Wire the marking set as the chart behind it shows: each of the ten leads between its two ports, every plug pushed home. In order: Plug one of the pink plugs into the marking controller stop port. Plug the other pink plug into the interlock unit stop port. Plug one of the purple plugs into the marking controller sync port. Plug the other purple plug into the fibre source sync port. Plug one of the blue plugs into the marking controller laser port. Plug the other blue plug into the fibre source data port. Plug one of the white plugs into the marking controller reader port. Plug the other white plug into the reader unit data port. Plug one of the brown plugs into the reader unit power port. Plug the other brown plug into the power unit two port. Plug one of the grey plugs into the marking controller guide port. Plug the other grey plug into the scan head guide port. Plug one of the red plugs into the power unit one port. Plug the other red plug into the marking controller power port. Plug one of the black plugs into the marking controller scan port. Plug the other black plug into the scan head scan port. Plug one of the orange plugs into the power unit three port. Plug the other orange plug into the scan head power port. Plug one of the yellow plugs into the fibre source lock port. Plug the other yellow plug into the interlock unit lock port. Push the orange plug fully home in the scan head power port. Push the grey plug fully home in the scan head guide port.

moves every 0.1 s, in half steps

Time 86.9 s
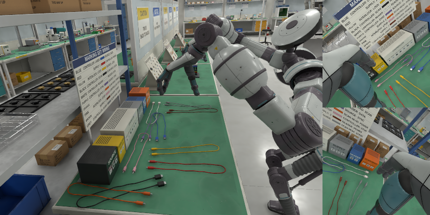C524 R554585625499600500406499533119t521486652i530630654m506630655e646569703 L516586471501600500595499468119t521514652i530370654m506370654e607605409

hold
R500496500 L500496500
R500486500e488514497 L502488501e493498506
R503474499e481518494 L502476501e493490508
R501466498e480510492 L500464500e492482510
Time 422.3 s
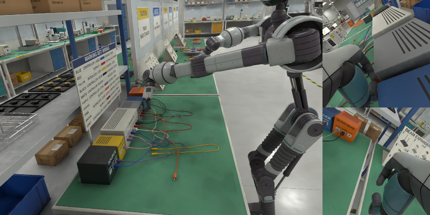C524 R567626688500600500405500532010t524537633i526580635m509555593e699550716 L471665594496598483497517599000t521450632i527431636m509444578e554583560

hold
L497504497
L507502494
L507502494
hold
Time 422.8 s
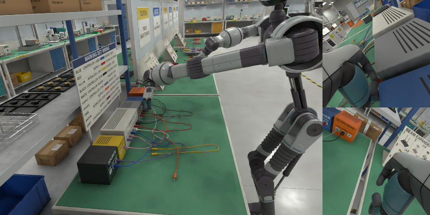C524 R566627688500600500405500532010t524537633i526580635m509555593e699550716 L472665594496598483498517599000t523451633i527433635m509444578e549582553

hold
hold
L502498501500500500500
L502500501
hold
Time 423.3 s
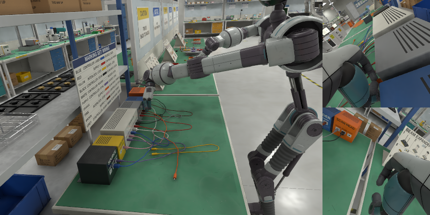C524 R566627688500600500405500532010t524537633i526580635m509555593e699550716 L472665594496598483498517599000t523452633i528433635m509444578e549582553

hold
Lt502490495
Lt502493496i502507496m500500502
L503500499t501502499i500497499m500501507
Lt501510502i499489500m500501513
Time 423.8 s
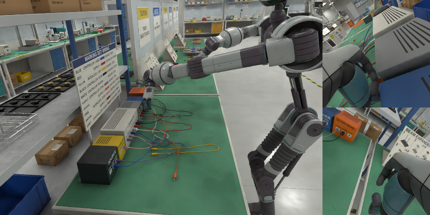C524 R566627688500600500405500532010t524537633i526580635m509555593e699550716 L472665594496598483498517599000t524453632i528432635m509445583e549582553

Lt501512502i498487500
Lt500511501i498489501m499500507
Lt500504499i499496500m499500503
hold
Lm500500501
L503492499501500498500
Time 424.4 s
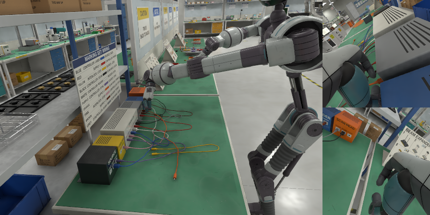C524 R566627688500600500405500532010t524537633i526580635m509555593e699550716 L472665594496598483498517599010t524463633i526420635m508446593e549582552

L507482499
L519464497503500499500
L535450493507500499500e449468417
L554454485512500496500e446460394
L569466478517502494500e449466385
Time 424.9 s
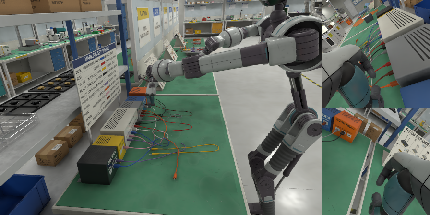C524 R566627688500600500405500532010t524537633i526580635m509555593e699549716 L479656593496599488498512599010t524463633i526420635m508446593e540575536

L578478473519504490500e458470384
L570476449516512492500e461442377
L562478417512522492500e466428365
L549480388507530494500e476440350
L542484375502534494500e489472345
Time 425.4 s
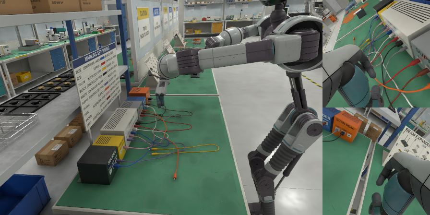C524 R566627688500600499405500532010t524537633i526580635m509555593e699549716 L496650577499600500514500599010t524463633i526420635m508446593e531562502

L533480369500536496500e500474345
L533480369500538496500e511466349
L533480371497538497500e520458353
L533480371497538497500e532458356
L535482372499538497500e543460356
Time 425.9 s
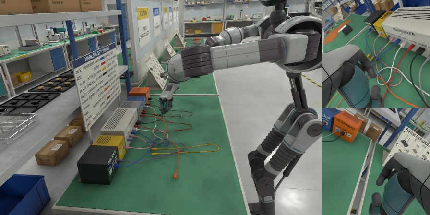C524 R566627688500600500405500532010t524537633i526580635m509555593e699550716 L504645547500600500543500590010t524463633i526420635m508446593e534553463

L533480371500538500500e555460352
R501500498500500500500 L533482371498538499500e567464350
L533480371498538499500e582468350
L531478375498538499500e597472351
L530480376500536500500e612480355
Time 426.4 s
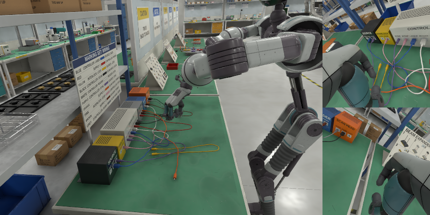C524 R566627688500600499405500532010t524537633i526580635m509555593e699549716 L514639510500600499574500567010t524463633i526420635m508446593e554544424

L531482381501534498500e624486363
L529482385500534500500
L530482389500534500500
L528482393500532500500
L527484396500530500500
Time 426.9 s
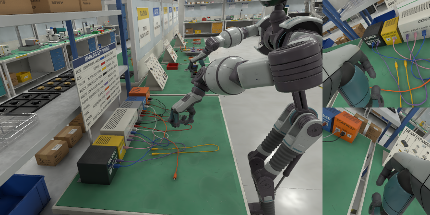C524 R566626688499600499405500532010t524537633i526580635m509555593e700550715 L521634481500600499591500541010t524463633i526420635m508446593e591545391

R499502502 L524486398500530500500
L524484398500530500500
L525484396500532500500
L529484391500532500500
L527484396500530500500
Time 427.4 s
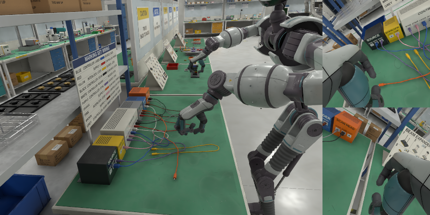C524 R566627688500600499405500532010t524537633i526580635m509555593e699550716 L528630454500600499599500514010t524463633i526420635m508446593e634555377

L521488422500524500500
L510492454500514500500
L503498482500506500500
hold
hold
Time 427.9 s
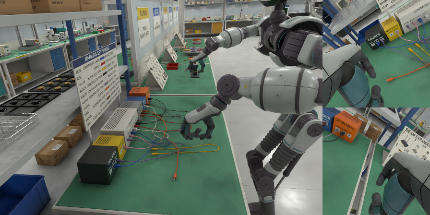C524 R566627688500600499405500532010t524537633i526580635m509555593e699550716 L531629443500600499600500502010t524463633i526420635m508446593e650558376

hold
B501501500
B500505500
L498500499 B500511500
B500518501
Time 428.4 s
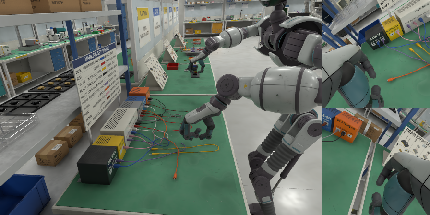C524 R566627687500600499405500532010t524537633i526580635m509555593e699550714 L531628442500600499600500502010t524463633i526420635m508446593e650558374

R500496494 B500524501
B500529502
B500532501
B500535502
B499536501
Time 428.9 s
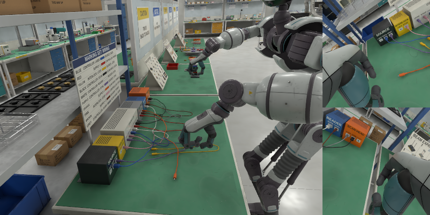C524 R563627670500600500405500532010t524537633i526580635m509555593e696550699 L529628425500600499600500503010t524463633i526420635m508446593e648558359

B499536502
B500535501
B500532502
B500529501
B500524501
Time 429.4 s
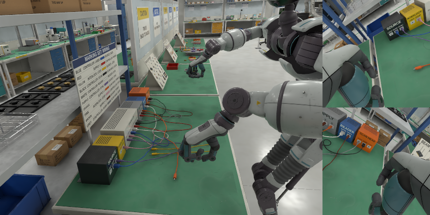C524 R560626654500600500405500531010t524537633i526580635m509555593e693550682 L528629408500600499600500503010t524463633i526420635m508446593e647558342

B500518501
B499511501
B499505500
hold
hold
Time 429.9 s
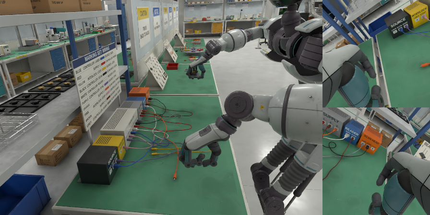C524 R559626647500600500405500531010t524537633i526580635m509555593e692550676 L527629401500600499600500504010t524463633i526420635m508446593e647558336

hold
hold
hold
hold
hold
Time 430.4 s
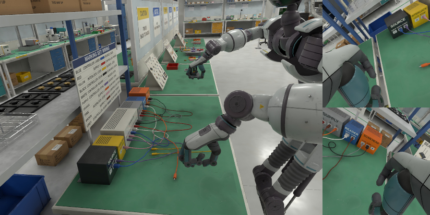C524 R559627647500600500405500531010t524537633i526580635m509555593e692550676 L527629401500600499600500504010t524463633i526420635m508446593e647558336

hold
R493504475
R486508445
R476512409
R468516388
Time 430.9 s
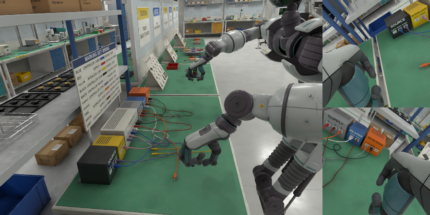C524 R557628637500600499405500531010t524537633i526580635m509555593e685550678 L527628402500600499600500504010t524463633i526420635m508446593e647558336

R455518381500502500500
R445518385
R439516383
R441518379e335520492
R448518373e333518480
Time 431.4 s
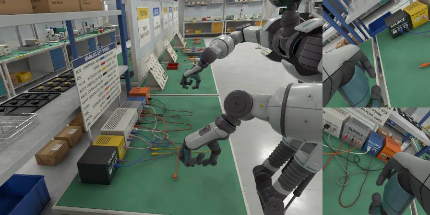C524 R543633606500600499405500532010t524537633i526580635m509555593e648555680 L527628402500600499600500504010t524463633i526420635m508446593e646558336

R456516368e334520468
R469516362500502500500e337526456
R480518363e341532445
R490516364e352534434
R496518367e360536424
